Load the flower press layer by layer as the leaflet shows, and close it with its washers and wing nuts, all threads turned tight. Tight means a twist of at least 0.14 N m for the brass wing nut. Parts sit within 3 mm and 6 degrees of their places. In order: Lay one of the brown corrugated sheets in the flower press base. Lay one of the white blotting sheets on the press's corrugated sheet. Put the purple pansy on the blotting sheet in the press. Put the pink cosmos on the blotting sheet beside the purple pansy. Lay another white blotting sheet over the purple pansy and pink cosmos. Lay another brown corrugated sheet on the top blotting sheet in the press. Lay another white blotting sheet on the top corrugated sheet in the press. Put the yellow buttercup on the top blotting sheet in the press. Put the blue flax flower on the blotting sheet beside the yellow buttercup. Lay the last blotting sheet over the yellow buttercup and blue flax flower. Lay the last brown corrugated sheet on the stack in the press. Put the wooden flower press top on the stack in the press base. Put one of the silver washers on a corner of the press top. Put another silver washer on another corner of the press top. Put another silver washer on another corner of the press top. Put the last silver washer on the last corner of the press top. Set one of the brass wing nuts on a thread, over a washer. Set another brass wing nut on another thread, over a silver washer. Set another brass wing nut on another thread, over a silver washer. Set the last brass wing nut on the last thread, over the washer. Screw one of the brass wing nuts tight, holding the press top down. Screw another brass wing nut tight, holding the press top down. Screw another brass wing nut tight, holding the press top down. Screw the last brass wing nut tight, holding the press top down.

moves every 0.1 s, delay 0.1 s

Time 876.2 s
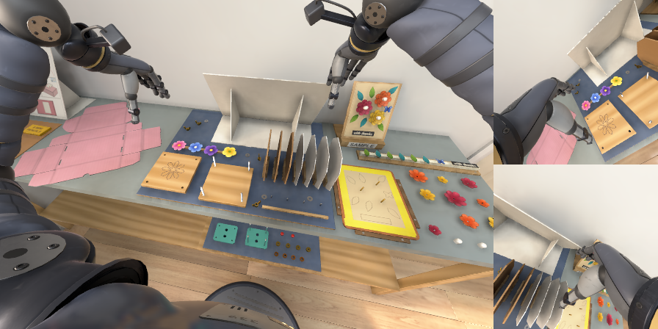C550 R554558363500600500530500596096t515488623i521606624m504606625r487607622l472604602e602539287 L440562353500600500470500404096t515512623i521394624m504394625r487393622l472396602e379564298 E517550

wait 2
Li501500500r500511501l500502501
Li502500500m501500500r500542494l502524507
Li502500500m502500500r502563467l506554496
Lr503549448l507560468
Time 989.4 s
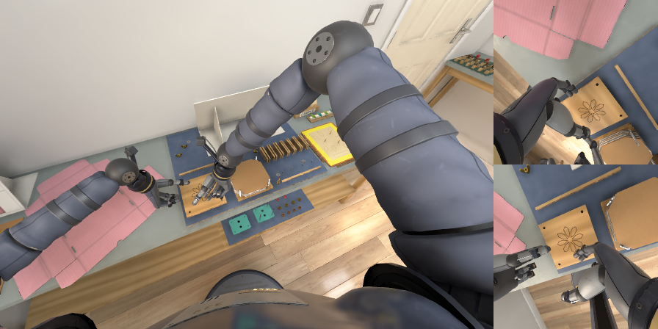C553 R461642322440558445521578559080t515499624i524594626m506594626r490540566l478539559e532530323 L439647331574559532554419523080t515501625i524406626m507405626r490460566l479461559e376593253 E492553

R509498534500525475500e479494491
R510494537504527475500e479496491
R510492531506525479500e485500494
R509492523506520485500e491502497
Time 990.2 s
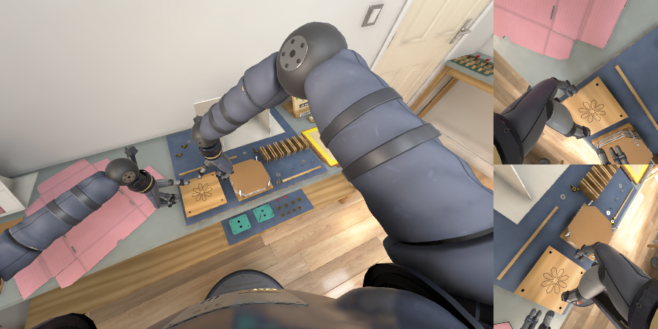C553 R468641344454586480579550534080t515499624i524594626m506594626r490540566l478539559e522531319 L439647331574559532554419523080t515501625i524406626m507405626r490460566l479461559e377593253 E492553

R498523500e503525506
R499514499e501515503
R500505499e502505501
hold
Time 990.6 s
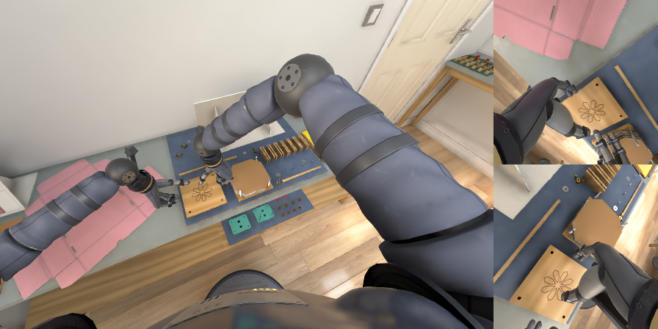C553 R467650343454586480579550534080t515499624i524594626m506594626r490540566l478539559e523540321 L439647331574559532554419523080t515501625i524406626m507405626r490460566l479461559e377593253 E492553

hold
R499505499 L501505500
R499511499501501499500e499512501 L501511500
R498514498e500515501 L503512500
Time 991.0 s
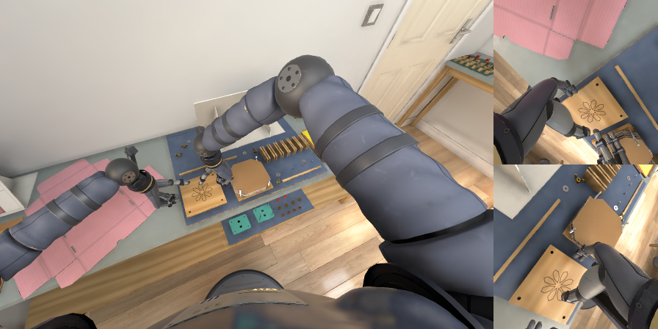C553 R467650343454586480579550534080t515499624i524594626m506594626r490540566l478539559e523541322 L440647331574559532554419523080t515501625i524406626m507405626r490460566l479461559e377593253 E492553

R497512498500500500500e501514501 L504509501
R496507498e501511501 L504506501
R495502498e502508501 L504504502
R494500497e500505500 L506502502
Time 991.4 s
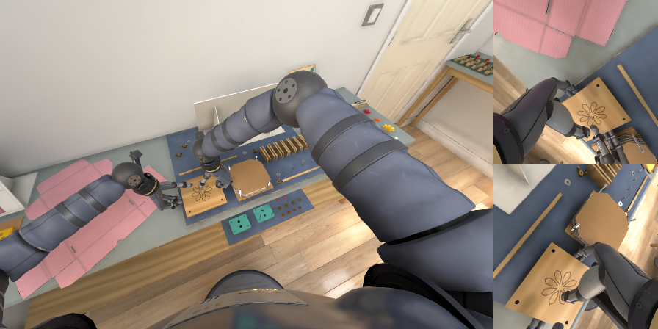C553 R466655342454587481580550534080t515499624i524594626m506595626r490540566l478539559e523547322 L441651331575559532554419523080t515501625i524406626m507405626r490460566l479461559e378595253 E492553

R494500497e499505500 L507500503
Ri499497500m500497500 L506500502i500501500m499501500
L505500502500500499500i500502500m499502500
R496501498i499494500m500494500 Li500503500m499503500
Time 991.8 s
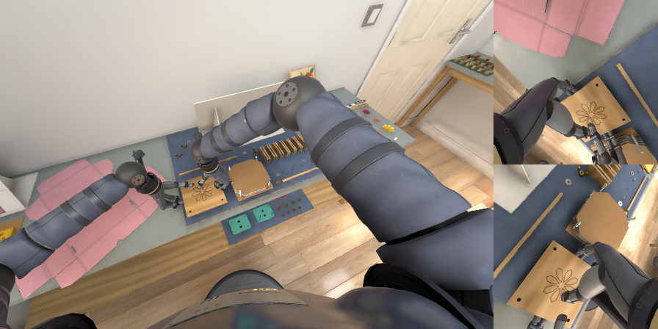C553 R465655342455587481580549534084t515499624i524598625m506599625r490540566l478539559e523549322 L442652332574560532555420523082t515501625i524403625m507403625r490460566l479461559e379596255 E492553

Ri499493501m500493500 L504500501i500504500m500504500
R496499497 L504499500
R496493497i500493501m501492500e505499502 L504493501i500505501m500504501
R496485497i500492501e511497504 L504485501m500505501
